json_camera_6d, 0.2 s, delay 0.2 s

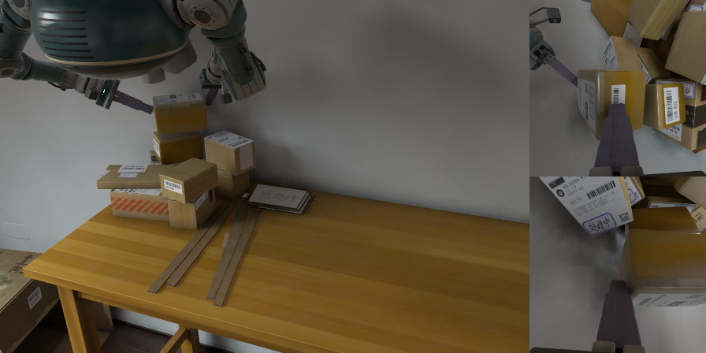R -160 -214 1559, -28 38 88, -95 6 -32, 0. L -325 -188 1539, 89 36 29, -42 89 18, 0. Camera 739, -4 -90 -44
{"right": {"position": [-0.160, -0.214, 1.559], "rotation": [0.173, 0.924, -0.341, -0.945, 0.059, -0.320], "gripper": 0.000}, "left": {"position": [-0.325, -0.188, 1.539], "rotation": [0.196, 0.277, -0.941, -0.417, 0.892, 0.176], "gripper": 0.000}}

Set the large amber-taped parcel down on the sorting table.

{"right": {"position": [-0.167, -0.223, 1.554], "rotation": [0.171, 0.925, -0.338, -0.940, 0.050, -0.337], "gripper": 0.000}, "left": {"position": [-0.320, -0.198, 1.535], "rotation": [0.191, 0.278, -0.941, -0.406, 0.896, 0.182], "gripper": 0.001}}
